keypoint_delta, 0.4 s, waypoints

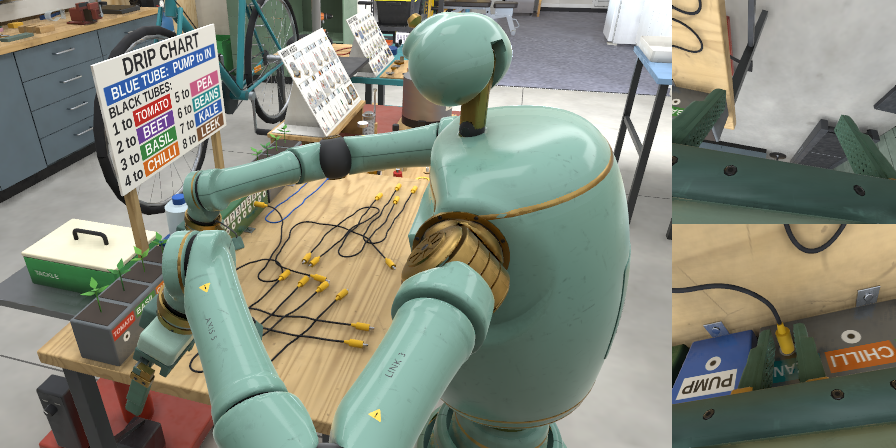R -306 637 930, -29 95 8, -30 -1 -95, 21. L -242 526 540, -40 90 14, -31 1 -95, 110. Base. Camera 692, -1 49 87, 100 2 0

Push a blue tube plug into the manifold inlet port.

R515467519505500507498500499 L500500500 B500500500
